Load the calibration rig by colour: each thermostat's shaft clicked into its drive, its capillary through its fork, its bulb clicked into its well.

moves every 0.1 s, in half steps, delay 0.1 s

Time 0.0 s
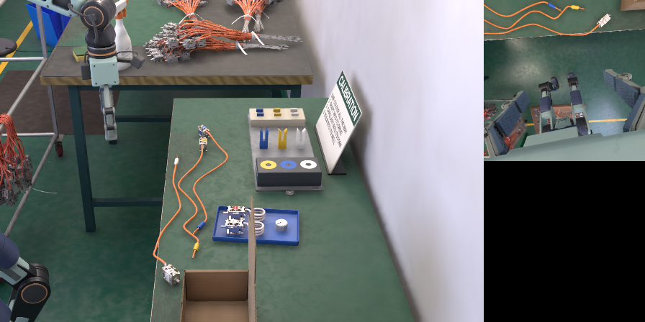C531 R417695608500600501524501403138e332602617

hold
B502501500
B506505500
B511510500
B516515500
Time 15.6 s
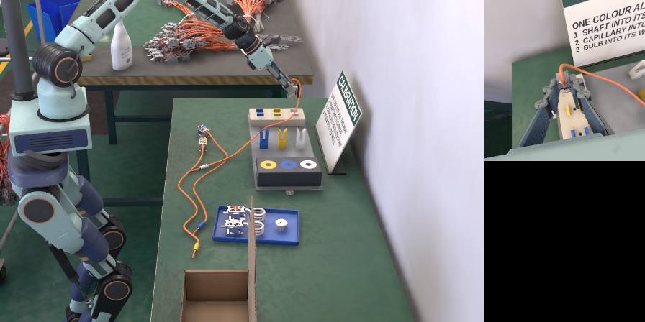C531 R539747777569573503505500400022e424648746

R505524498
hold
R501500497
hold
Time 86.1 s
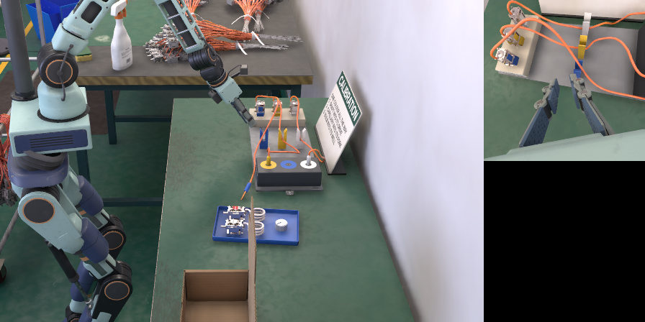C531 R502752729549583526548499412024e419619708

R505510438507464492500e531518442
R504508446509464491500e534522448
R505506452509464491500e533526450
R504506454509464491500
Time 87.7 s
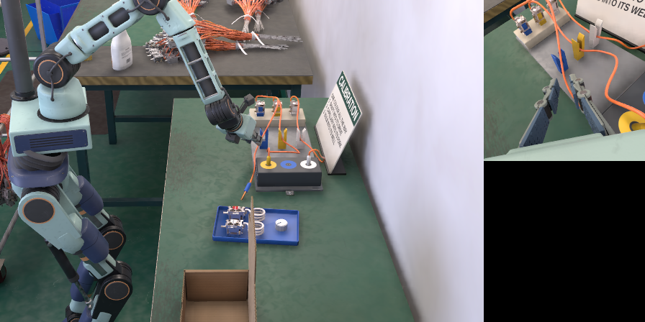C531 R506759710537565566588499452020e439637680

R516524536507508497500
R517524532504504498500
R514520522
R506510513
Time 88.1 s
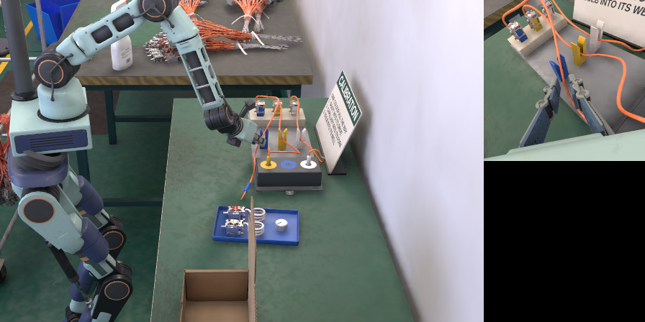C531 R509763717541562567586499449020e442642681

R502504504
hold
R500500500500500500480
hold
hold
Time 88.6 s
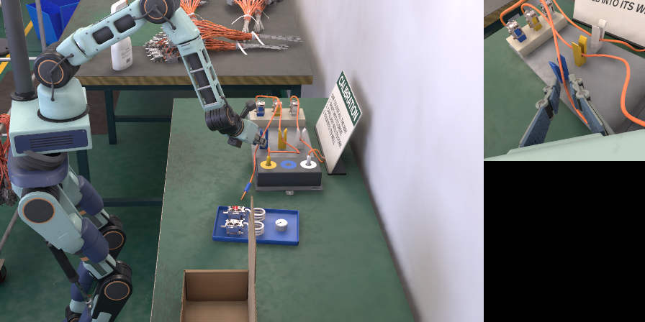C531 R510764718541562567586499449019e442642681

hold
hold
hold
hold
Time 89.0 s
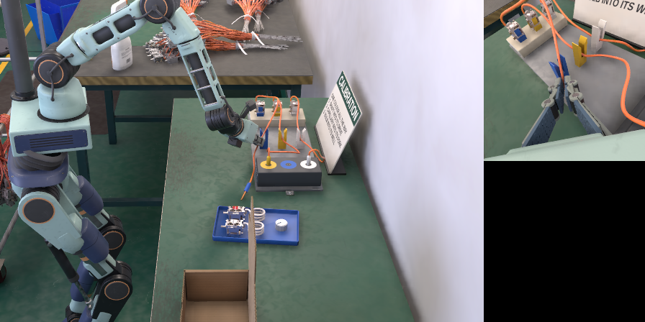C531 R510764718541562567586499449004e442642681

hold
hold
hold
R500486496495506504500
R500470489492512510500
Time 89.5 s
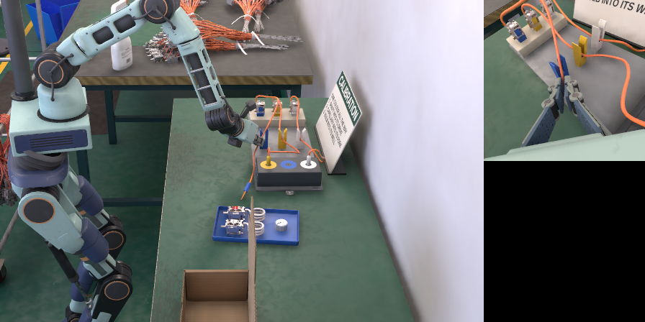C531 R510764717541563566586499448004e441641682

R500454485488518516500
R502448484485520520500
R501446482481522522500
R499448483481524522500
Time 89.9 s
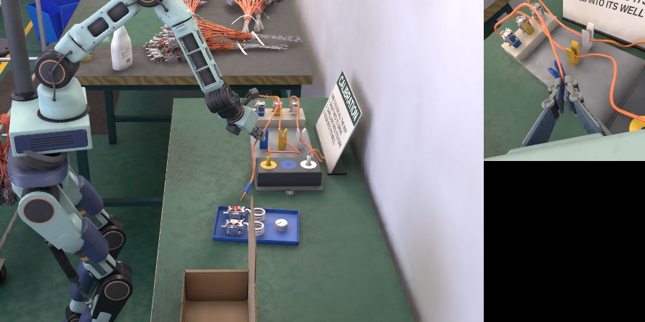C531 R510755715541572556579503439004e435631687

R499460483484524523500
R500476485484524523500
R501490487481524522500
R498498490481526522500
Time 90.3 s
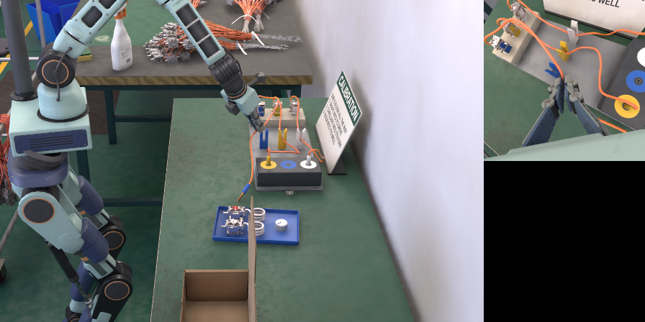C531 R509747711534586537565507424004e426623701

R498502490483526521500
R500502489484526523500
R499502487482524523500
R497502488481524522500
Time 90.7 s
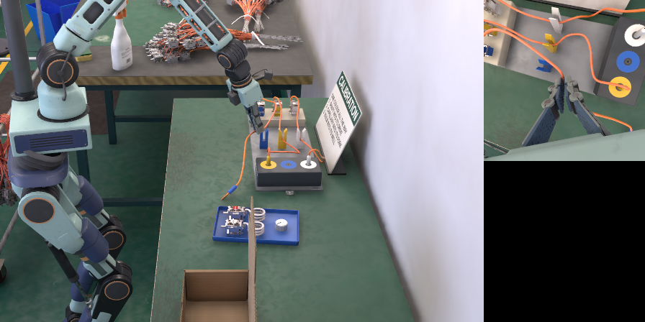C531 R509747708524595520549505413004e426626715

R498502490483524521500
R498500490485524520500
R498500490487518515500
R497500493489512509500
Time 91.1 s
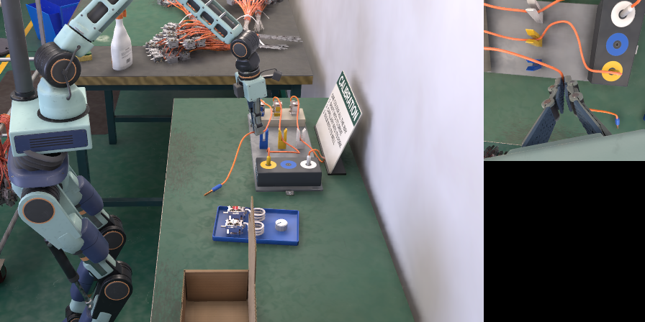C531 R508747706511599504534500406004e428633725

R498500496494506505500
hold
R499502498501502502500
hold
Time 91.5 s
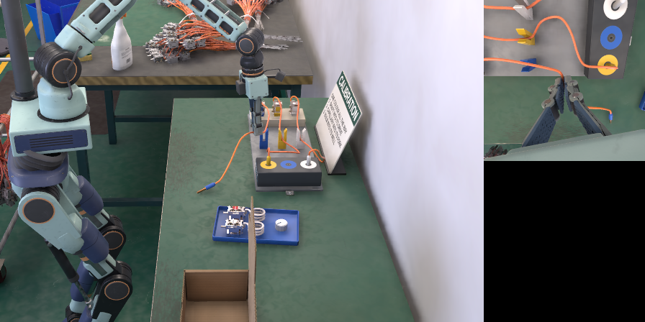C531 R508747705508600500530498405004e428635727

hold
hold
R504518498
R506538499502498499500
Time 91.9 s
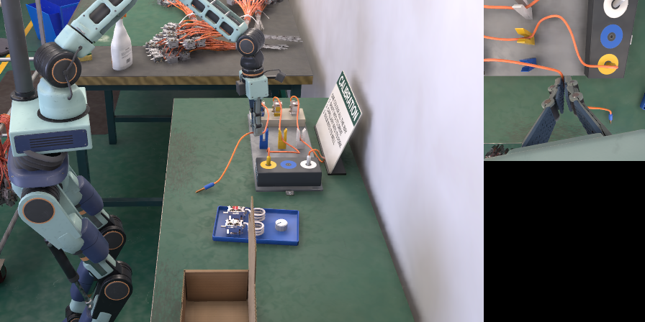C531 R508747705508600501530498404004e429636726

R504552500e521520493
R503556501e521522497
R502554504e519526503
R502552505e516526506
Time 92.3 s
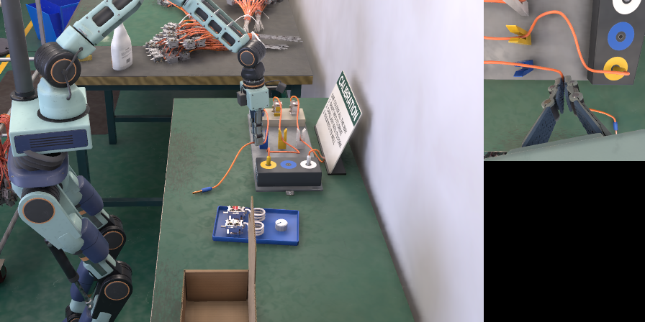C531 R509759705508600502530499405004e434641726

R501550508e516526506
R501544513e514526507
R503528521e505518511
R501512526500500500518e497508512
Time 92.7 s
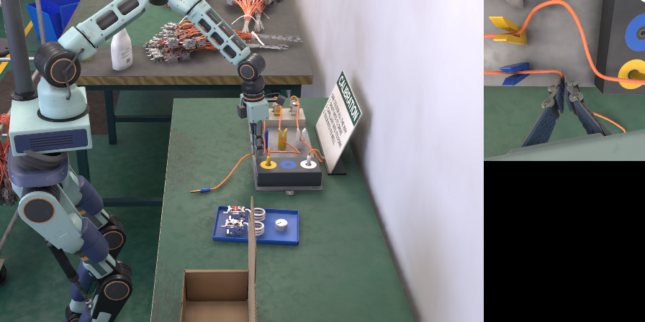C531 R509768707508600502530499405004e436645727

R500500520e495500509
hold
hold
hold
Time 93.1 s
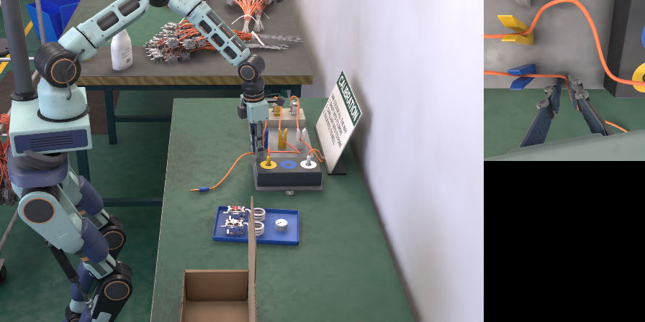C531 R509769711508600501530499405023e436646728

hold
R497474499
R496444500
R495414502499498498503
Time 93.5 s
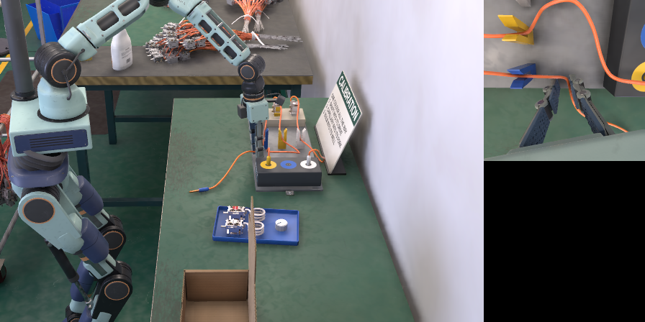C531 R509765711508600501530499405022e434643729

R494404507500494496500
R498418516501482488500e457440487
R501446522502472484500
R505462526503466481500
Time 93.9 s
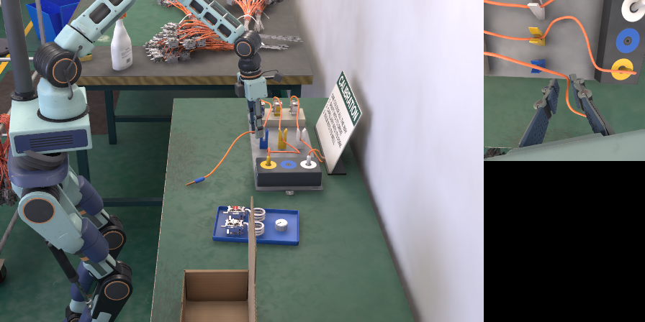C531 R508748713514599503539497408025e424631727

R504470529503466481500
R505474531502464484500
R504476533501464487497
R505480535500464489508
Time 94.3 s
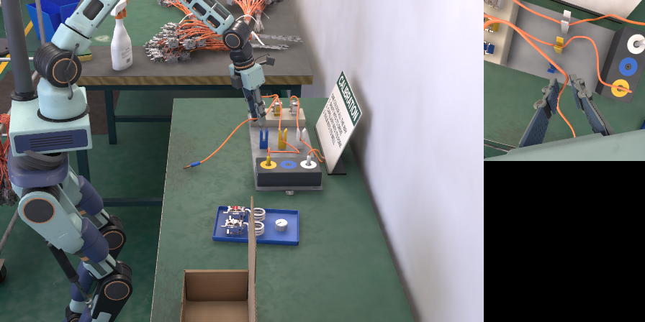C531 R509742718524597509558493419025e420625723

R504482538498462490500
R505486540497462493510
R506488539493462494500
R506494537488462497492
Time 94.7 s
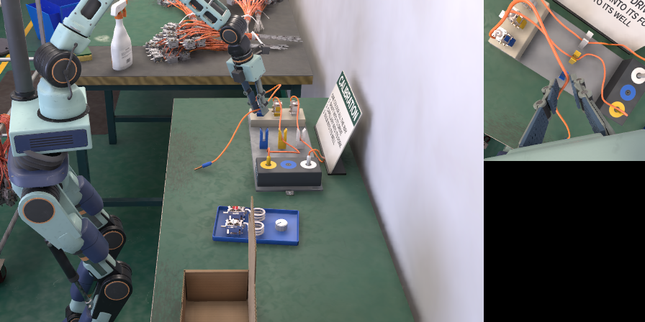C531 R510738727528595516580486441034e418622721

R504498538485464500491
R502504534483468501500
R503510531478468499500e498524549
R503514527478470499500e495530562
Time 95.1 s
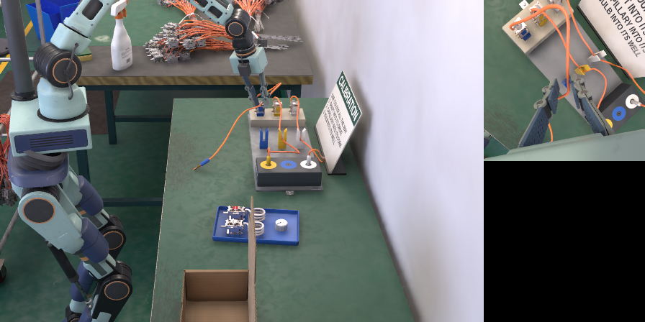C531 R511738735525596511592480466025e418626728

R503516527478474499500e494534560
R506524517482480499500e500534548
R507530510488488499500e504534538
R506522504496494500500e505522522
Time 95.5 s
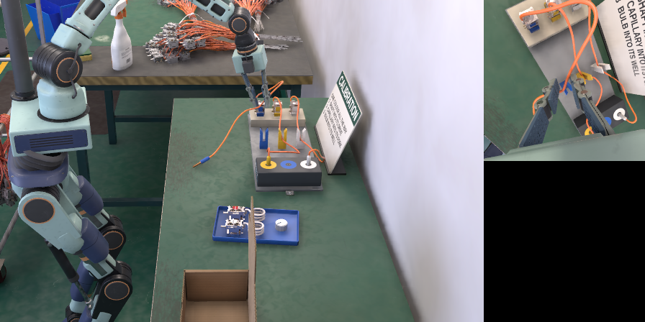C531 R512742739524597501596476486025e418633738

hold
R500500500
hold
hold
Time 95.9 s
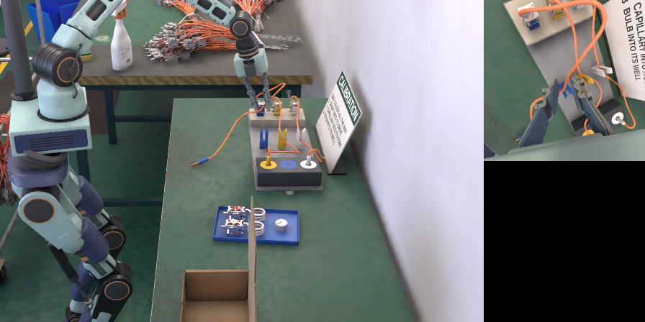C531 R512744739524597501596476488025e418634739

hold
R500500500500500500490
R500500500500500500490
R500500500500500500490
R500500500500500500492
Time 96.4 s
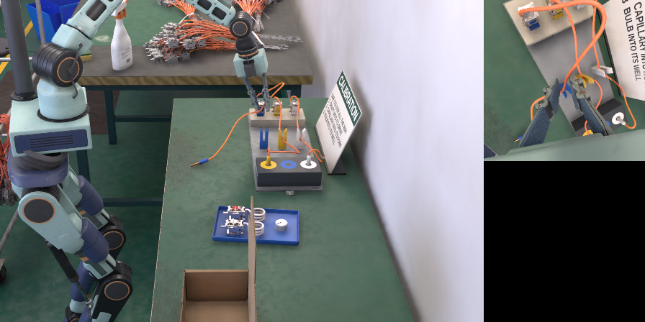C531 R512744739524597501596476488014e418634739

R500500500500500500493
R500500500500500500495
hold
hold
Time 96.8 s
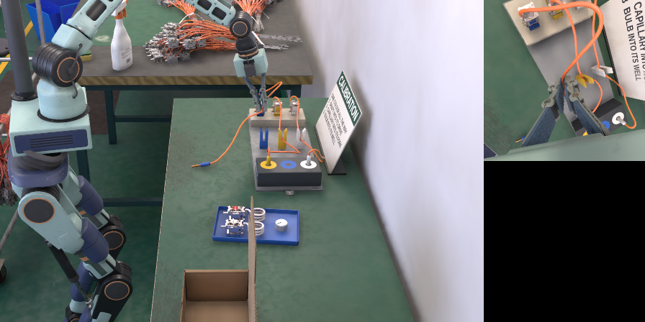C531 R512744739524597501596476488004e418634739

hold
R500500500500500500490
hold
hold
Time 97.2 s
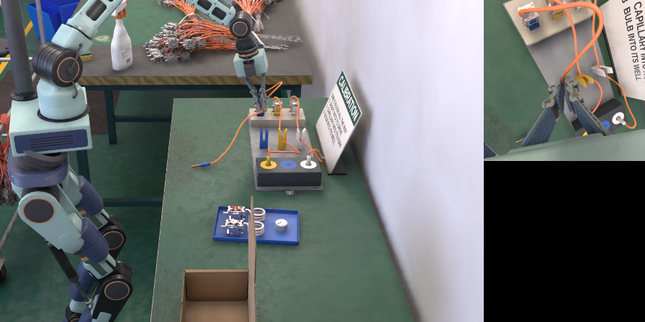C531 R512744739524597501596476488003e418634739

R500504489499500503500
R497512469497500508500
R497520449495500513500
R497526435494502516500
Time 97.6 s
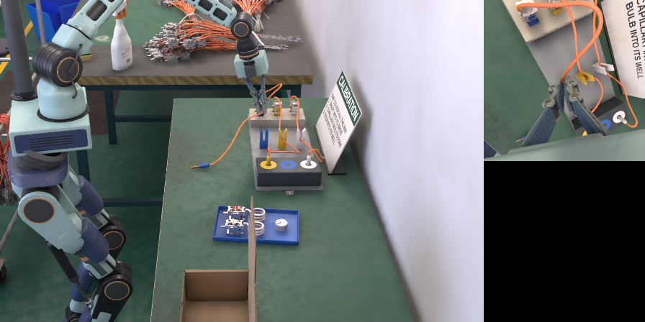C531 R512746735520598499597480488003e422636738

R497528429494502516500
R497528429494502516500
R497526434494502516500e535536491
R498522446495502513500e528536498
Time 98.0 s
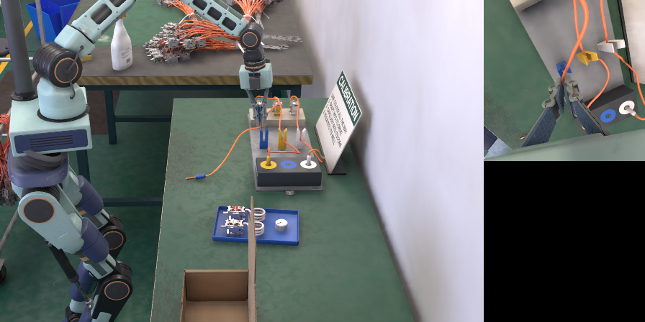C531 R511751722510599496599490488003e428640735

R499512468495502509500e519522498
R500504485e508508499
Re500502500
hold
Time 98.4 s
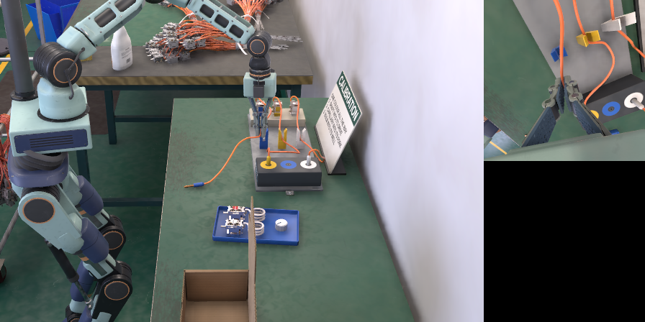C531 R511754714502600493599497486003e432645734

hold
R498514496505496498500
R499530494508490494500
R501540493512488492500
